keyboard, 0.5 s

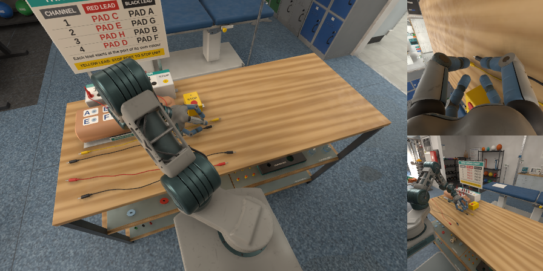R -15 653 514, 76 61 24, -62 56 54, 35, tips 0 -27 157, 27 0 158, 0 27 157, -27 0 158. Base. Head -18 56. Camera 1526, 0 83 56, 100 0 0

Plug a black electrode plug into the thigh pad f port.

> a37 r2 s7 e1
